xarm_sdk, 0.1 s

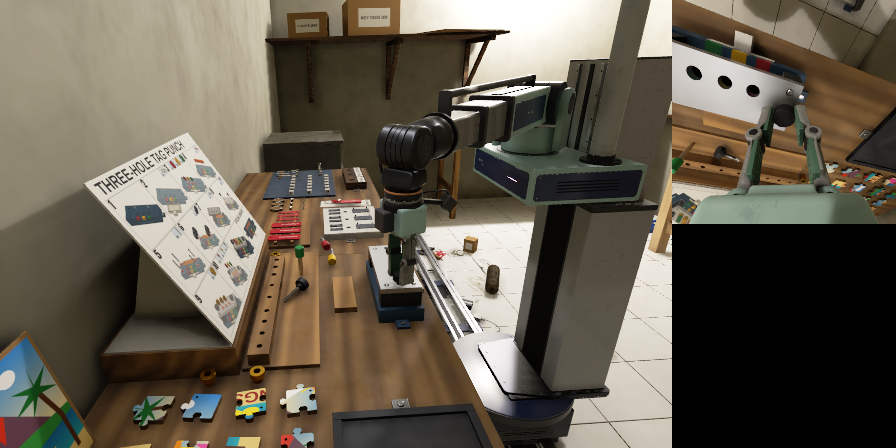R 510 465 95, 0 0 -100, -35 93 0, 26. Base. Camera 648 1079 443, -3 -93 -37, -100 5 -3
arm.set_servo_cartesian([510.3, 465.1, 95.0, -179.9, -0.1, -159.2])
arm.set_gripper_position(231)
base.move(0.0, 0.0, 0.0)

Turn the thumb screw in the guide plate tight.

arm.set_servo_cartesian([510.4, 464.9, 95.1, -179.9, -0.1, -198.2])
arm.set_gripper_position(144)
base.move(0.0, 0.2, 0.0)
